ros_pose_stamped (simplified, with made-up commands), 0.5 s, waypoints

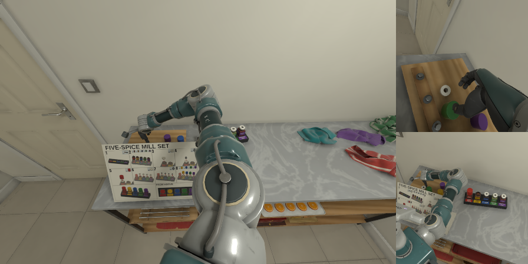R 573 -485 93, -1 1 -100, 85 -52 -1, 46, tips 15 16 125, 24 77 125, 7 77 125, -10 40 66, -22 39 59. Base. Head -70 45. Camera 82 -83 707, 24 -67 -71, -94 -34 0
pose: {position: {x: 0.5729, y: -0.4849, z: 0.0930}, orientation: {x: -0.873, y: -0.488, z: 0.004, w: 0.006}}
gripper: {position: 0.0457}
thumb: {thumb_x: 0.0152, thumb_y: 0.0163, thumb_z: 0.1246}
index: {index_x: 0.0238, index_y: 0.0769, index_z: 0.1255}
middle: {middle_x: 0.0065, middle_y: 0.0773, middle_z: 0.1250}
ring: {ring_x: -0.0096, ring_y: 0.0402, ring_z: 0.0660}
little: {little_x: -0.0215, little_y: 0.0388, little_z: 0.0594}
base: {forward: 0.0000, left: 0.0000, turn_left: 0.000}
head: {pan: -1.222, tilt: 0.780}

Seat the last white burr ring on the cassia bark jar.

pose: {position: {x: 0.5981, y: -0.4706, z: 0.0779}, orientation: {x: -0.872, y: -0.490, z: 0.002, w: 0.006}}
gripper: {position: 0.0456}
thumb: {thumb_x: 0.0153, thumb_y: 0.0166, thumb_z: 0.1246}
index: {index_x: 0.0237, index_y: 0.0761, index_z: 0.1255}
ring: {ring_x: -0.0096, ring_y: 0.0402, ring_z: 0.0661}
little: {little_x: -0.0211, little_y: 0.0389, little_z: 0.0591}
base: {forward: 0.0001, left: 0.0001, turn_left: 0.000}
head: {pan: -1.221, tilt: 0.780}
